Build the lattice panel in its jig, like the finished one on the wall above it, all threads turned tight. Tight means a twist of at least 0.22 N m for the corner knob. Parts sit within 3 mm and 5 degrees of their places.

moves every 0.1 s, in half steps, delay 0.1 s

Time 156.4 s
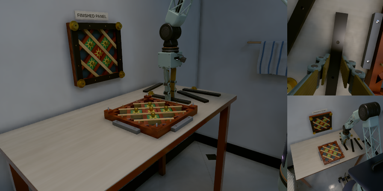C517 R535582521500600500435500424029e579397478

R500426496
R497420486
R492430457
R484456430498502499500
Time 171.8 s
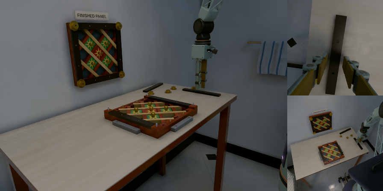C517 R585577549500600499434500425043e612392494

R500518500
hold
hold
R500500500500500500460
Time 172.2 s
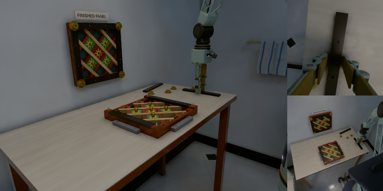C517 R585582549500600500434500425043e611395497

R500502500500500500460
R500500500500500500460
R500500500500500500460
hold
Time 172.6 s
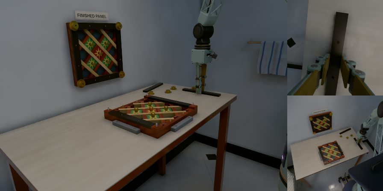C517 R585582549500600500434500425029e610395497

hold
hold
hold
R500474500
R499444497
